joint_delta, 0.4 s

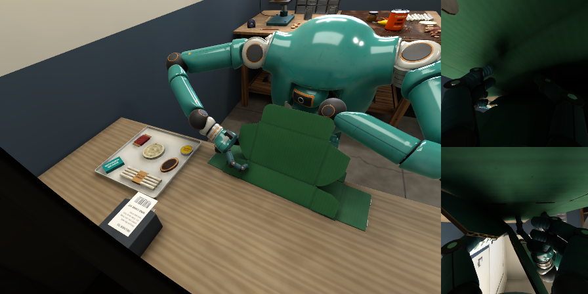R joints 49 87 -42 125 -47 33 15, 393 -132 38, 5 86 -50, -100 5 -1, 48, tips 0 -33 131, 12 32 131, -12 32 131. L joints 91 44 -72 140 -136 81 158, 356 -35 22, 31 -43 -85, 73 68 -7, 65, tips 0 42 145, 12 -41 146, -12 -41 147. Torso joints 354. Base. Camera 869 47 576, -63 -39 -67, -46 88 -8

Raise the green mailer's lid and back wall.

R505488501484509516501494t500506499i500499500m500500500 L492504495488498488492503t500505501i500505500m500500500 B500500500
